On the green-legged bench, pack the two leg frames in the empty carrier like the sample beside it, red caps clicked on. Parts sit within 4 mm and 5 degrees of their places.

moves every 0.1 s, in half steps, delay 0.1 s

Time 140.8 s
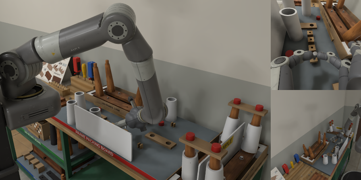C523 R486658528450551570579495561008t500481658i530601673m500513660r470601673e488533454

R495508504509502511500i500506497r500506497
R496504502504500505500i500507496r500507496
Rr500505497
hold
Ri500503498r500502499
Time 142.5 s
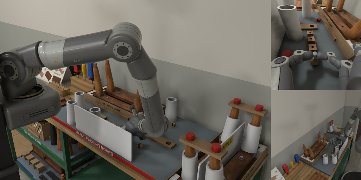C523 R485666528447545572580497560009t500481658i530610668m500513660r470610668e491544453

R500500500
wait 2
Rt500501499m500498499
Rt500499500m500499500
R500500500t500498500m500502500
Rt500497500m500503500
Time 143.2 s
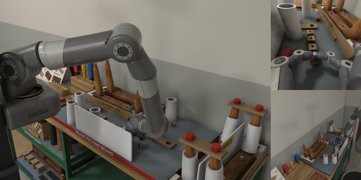C523 R485666528447546572580497560010t500480658i530610668m500513660r470610668e491544453

Rt500495500i500502499m500507500r500502499
Rt500496500i500508494m500508500r500508494
Rt500498500i500510492r500511492
Ri500510492m500503500r500510492
Ri500507495r500507494
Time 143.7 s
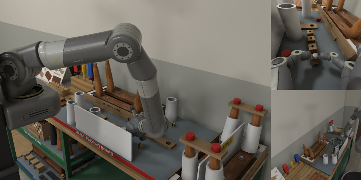C523 R485666528447546572580497560022t500476658i530618662m500521660r470619662e491544453

Ri500504497r500504496
Ri500502499
Rr500502499
Ri500502498
hold
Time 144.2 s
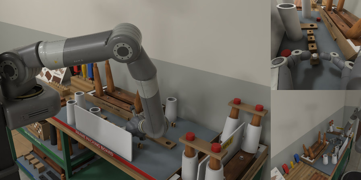C523 R485666528447546572580497560023t500476658i530624658m500522660r470625657e491544453

R500496500
R500486500
R500478500
R500476500
R500484500
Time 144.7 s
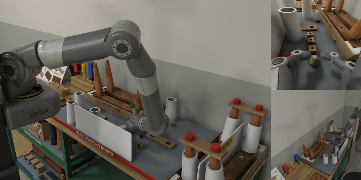C523 R485662528448546572580497560023t500476658i530625657m500522660r470625657e490540453

R500492500
R500498500
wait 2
Rt500498502i500498501m500503502r500498501
Rt500484514i500491508m500517513r500491508
Rt500460521i500479515m500542520r500479514
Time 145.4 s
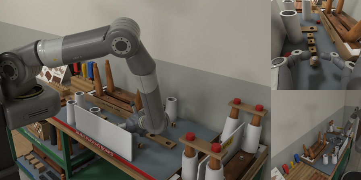C523 R485661528447546572580497560026t500474660i530623658m500524662r470623658e490539452

Rt500447516i500473517m500555514r500472517
Rt500449504i500475513m500548503r500476513
Rt500470499m500527498r500486507
Rt500484497m500512498
Rt500493498i500498501
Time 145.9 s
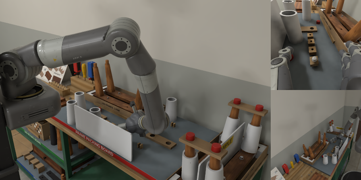C523 R485661528447546572580497560149t500414678i530593677m500586679r470593677e490539452

hold
R500496500497500498500t500506499i500490501m500492500r500491500
R500488500493500493500t500511500i500487501m500488500r500488500
R500484500488498486500t500510499i500488500m500489499r500489499
R498482499481496482500t500508499i500490499m500490499r500490499
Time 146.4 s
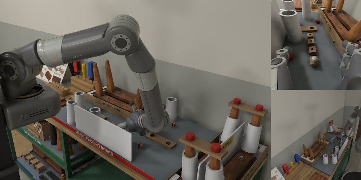C523 R485660528449549571580496560143t500415677i530582679m500582679r470582679e489536453

R497482500476496478500t500507499i500490499m500489499r500489499
R497484500475494477500t500507500i500489500m500488500r500488500
R498484499473494476500t500507500i500488500m500487500r500487500
R498482499473494473500t500507499i500488500m500487500r500487500
R497482500473494473500t500508499i500488500m500487500r500487500
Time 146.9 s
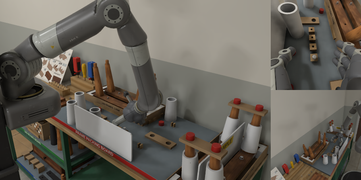C523 R485656528460574554576493565111t500428676i530562678m500562678r470562678e478512467

R497484500473494476500t500509499i500488500m500487500r500487500
R499486502473494476500t500510500i500488500m500488500r500487500
R497490500471494475500t500511500i500488500m500488500r500488500
R496492502471494475500t500511500i500488500m500488500r500488500
R496498502474496474500t500511500i500488500m500488500r500488500
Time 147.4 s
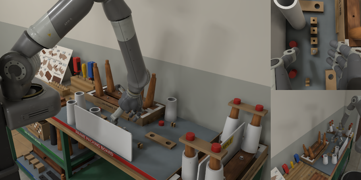C523 R485653527477592533571493570082t500439676i530546678m500545678r470544678e467499481

R497508500480496480500t500511500i500488500m500488500r500488500
R498520499485496487500t500512500i500488500m500488500r500488500
R500522500491498491500t500512500i500489500m500495500r500495500
Rt500512500i500495500m500495500r500495500
Rt500512500i500496500m500496500
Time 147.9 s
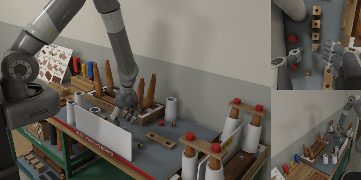C523 R484656527492598517567493574047t500457676i530526678m500528678r470527678e459496495

Rt500512500r500497500
Rt500508500i500499500m500501500r500501500
Rt500502500i500498500m500498500r500498500
Rt500503500i500499500m500499500r500499500
R501506498t500502500m500499500r500499500
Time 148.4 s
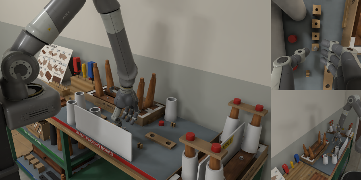C523 R484656527492598516567493574031t500469676i530523678m500524678r470524678e458496496

R501520498t500505499i500498500m500498500r500499500
R502528501t500501500i500501500m500500501r500501500
R502530501t500503500i500499500m500499500r500498500
R500526500i500501500m500501500r500500501
R498522499i500501500
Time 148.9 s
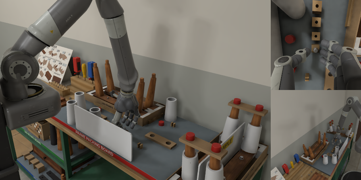C523 R485663527491598516567494574026t500473676i530523678m500523678r470523678e464501496

R500514500r500501500
R500506500
hold
hold
Rt500508500i500491500m500491500r500491500
Rt500501500i500499500m500499500r500499500
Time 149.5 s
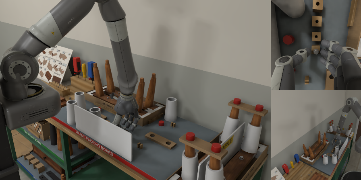C523 R485664527492598516567493574026t500474676i530524678m500524678r470524678e465503496

Rt500504499i500497499m500497499r500497499
Rt500504500i500494500m500494500r500494500
Ri500495500m500495500r500495500
Ri500495500m500495500r500495500
Rt500504501i500497500m500497500r500497500
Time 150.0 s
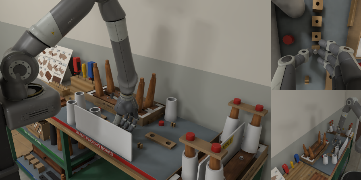C523 R485664527492598516567493574012t500481676i530515678m500516678r470516678e465503496

Rt500501500i500499500m500499500r500499500
Rt500503498i500499499m500497498r500499499
Rt500505497i500498499m500496498r500498499
hold
Rt500505498i500498499m500495498r500498499
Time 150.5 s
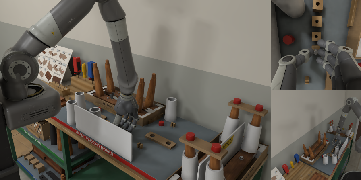C523 R485664527492598516567493574010t500483675i530513677m500516678r470513677e465503496

R500490500
R500472500
R500450500i500499500m500494498r500499500e460462504
R500430500
R499416502
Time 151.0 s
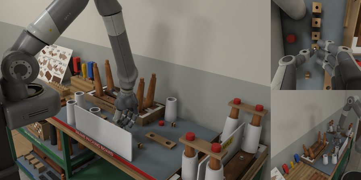C523 R485654527492598517567493574009t500483675i530511677m500516678r470511677e457495496

R498404499
R500398503499500502500
R500398510499502502500
R501404526499504502500
R502410546499506502500
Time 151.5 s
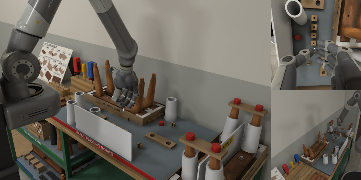C523 R485629528492598517568493573009t500483675i530511677m500516678r470511677e440482492

R503424568499510502500
R503442586500514500500
R503456596500516500500
R502464600500518500500
R501470602500518500500
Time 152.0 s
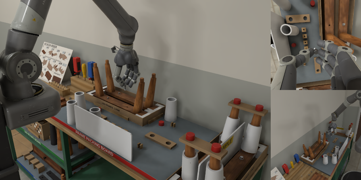C523 R485611552494598517578494562009t500483675i530511677m500516678r470511677e429479496

R501472602502518501500
R502482600502516501500
R502500597501516498500
R502530583501514498500
R501558560503510500500
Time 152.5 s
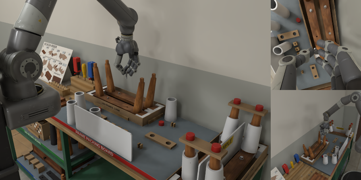C523 R485610579497598517587494550009t500483675i530511677m500516678r470511677e430485509

R502578536503506500500
R501584516501504498500
R500586503
R500588497
R502586497
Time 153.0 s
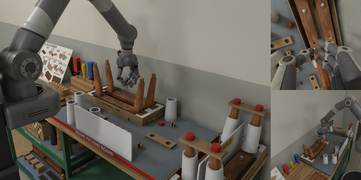C523 R485632584497598517588494546009t500483675i530511677m500516678r470511677e438496520

R501584498t500504499m500493498
R500574497
R500558497
R501536498
R500516500
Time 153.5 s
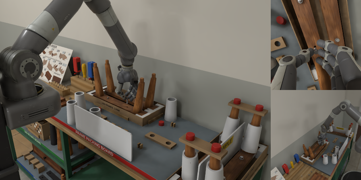C523 R486650584498598518588494546009t500483675i530511677m500515678r470511677e445506526

Ri500499500
hold
hold
hold
R500508500
R502516501
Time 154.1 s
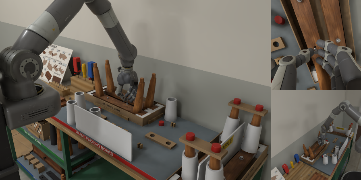C523 R486651584498598518588493546009t500483675i530510677m500515678r470511677e445506526

R502518501
R501516498
R501512498
R500510500
R500508500
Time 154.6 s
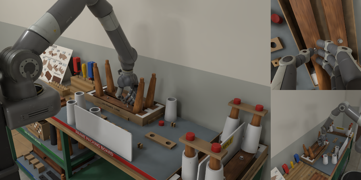C523 R486655584498598518588493547009t500483675i530510677m500515678r470511677e447509528

hold
hold
hold
R500506500t500502499m500496499
R500514500t500501500m500499500
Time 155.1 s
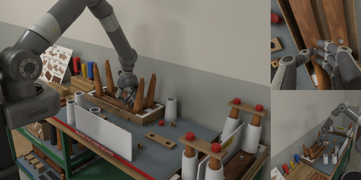C523 R486657584498598518588493546009t500483675i530510677m500516678r470511677e448510528

R500516500t500498500i500502500m500501500r500502500
Rt500497500i500503500m500503500r500503500
R500486500t500496500i500505500m500504499r500505500
R500460500t500495500i500508500m500505499r500507500
R500434500i500508501m500503500r500506501
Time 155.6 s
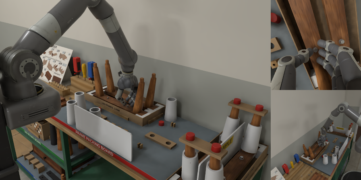C523 R486655585498598518588493546017t500479675i530515677m500520678r470516677e447508527

R498418499r500505501
R498406499i500503501r500503501
R500400497t500499501i500502501
R496402485499498502500
R489412467498494503500
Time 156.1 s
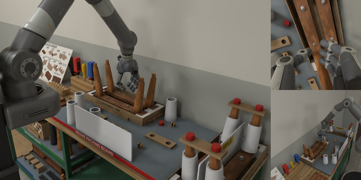C523 R485629583498598518588493547022t500476676i530521678m500522678r470521678e437494518

R480432442497492505500
R474458420495490507500
R467486408495486507500e479468453
R467504405495486507500
R465512404494486505500
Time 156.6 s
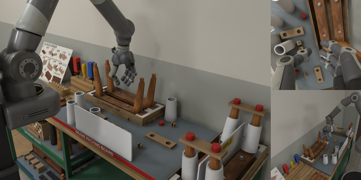C523 R478619562492599515583498556022t500476676i530521678m500521678r470521678e431483504

R468512401494486505500
R468512401495486507500
R467514402494486508500
R465514404493486507500
R465512404494486505500
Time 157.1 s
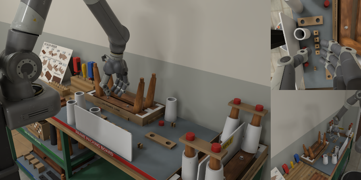C523 R470623537486598510575504565022t500476676i530521678m500521678r470521678e428479494

R467512402495486507500
R467514405495486507500
R471518413494488505500
R473524427494490505500
R483532456
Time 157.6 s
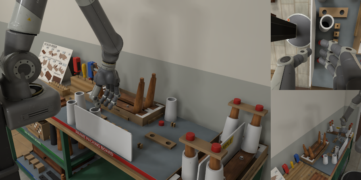C523 R461627511480598504566510574022t500476676i530521678m500521678r470521678e426476486

R494536481
R501524496
R500508500500498500500
hold
hold
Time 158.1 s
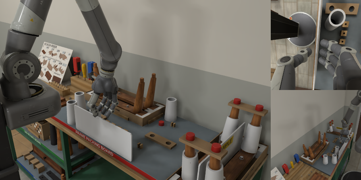C523 R459633507479598503565512575022t500476676i530521678m500521678r470521678e431478487

R502514501
R502530501
R502536501498502499500
R500534500
R498528499
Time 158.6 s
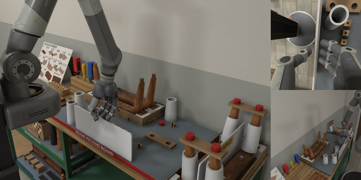C523 R459639507479598502565512575022t500476676i530521678m500521678r470521678e436480490

R500520500
R500510500
R500502500
hold
hold
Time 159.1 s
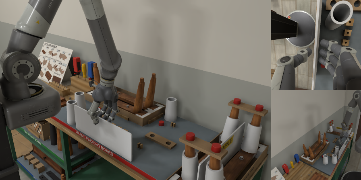C523 R459642507480598502565512575022t500476676i530521678m500521678r470521678e440483492

Rt500505500i500496500m500495500r500497501
Rt500506500i500495500r500496501
Rt500506500i500495500m500494500r500495500
Rt500506500i500495500m500494500r500494500
Rt500506500i500495500m500494500r500494500
Rt500506500i500495500m500494500r500494500
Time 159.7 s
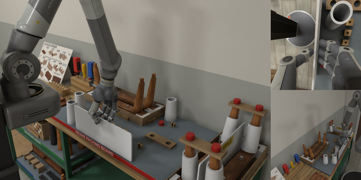C523 R459642507480598502565512575007t500483676i530515678m500514678r470515678e440483492

Rt500506500i500495500m500494500r500494500
Rt500500499i500494499m500499499r500499499
Rt500504498i500499499m500497498r500497498
Rt500508497i500498499m500496498r500496498
Rt500511495i500497498m500494498r500494498
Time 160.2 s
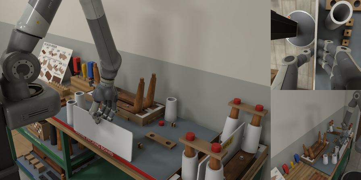C523 R459642507480598502565512575002t500485676i530511678m500511678r470511678e440483492

Rt500511495i500495498
R500496500t500510496m500493498
R500480500
R500458500r500494498
R500432500
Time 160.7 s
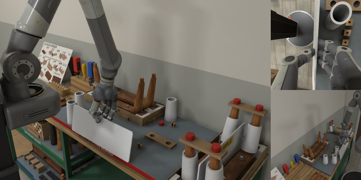C523 R459641507480598502565512575000t500487676i530511678m500511679r470511678e438482491

R500414500
R499404502
R501398506
R504398518
R508404533
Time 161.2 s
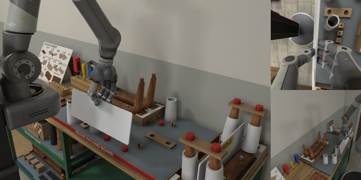C523 R459617508480598503565511575000t500487676i530511678m500510679r470510678e417472479

R514416556500498503500
R519430577
R521448591500500503500
R521460598502500504500
R521466601502500504500
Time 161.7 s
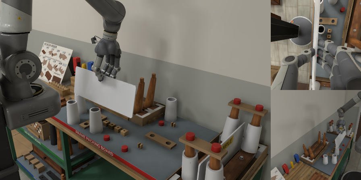C523 R464594527479598503565512575000t500487676i530511678m500510679r470510678e413471479

R523468602
R522468600503500502500
R522468600
R522466600
R522466600502500501500
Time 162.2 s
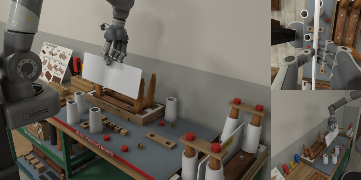C523 R469586552477597504564512576000t500487676i530511678m500510679r470510678e421475489

R522468600503500502500
R523468598
R522468600
R521470598504500501500
R521480598i500494497r500495498
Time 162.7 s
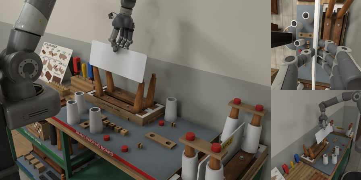C523 R475577580476597504564513576000t500487676i530511678m500510679r470510678e431483504

R523496595
R520528583503502502500
R513560564
R508578537
R506584516
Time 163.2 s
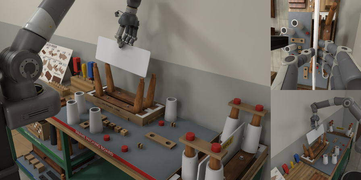C523 R480583605474596506564513576000t500487676i530511678m500510679r470510678e441500523

R502588504
R501588498
R501590496
R501586498
R501586498
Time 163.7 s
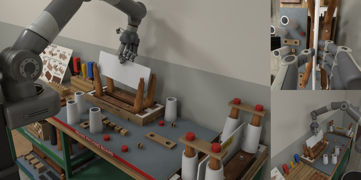C523 R480607606474596507564512576000t500487676i530511678m500510679r470510678e445507527

R501580498
R501566498
R498550499
R498526499
R500508500
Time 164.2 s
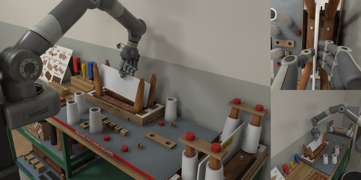C523 R481625606474596507564512576000t500487676i530511678m500510679r470510678e448512530

hold
hold
R498502499500500497500
R497504500502502494500
R496506499502502494500
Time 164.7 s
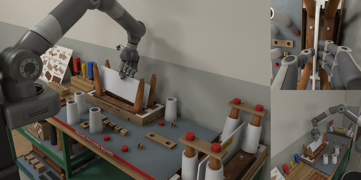C523 R480626606476597507565511575000t500487676i530511678m500510679r470510678e448512530

R497506498502502494500
hold
hold
hold
R502508497
R505516493
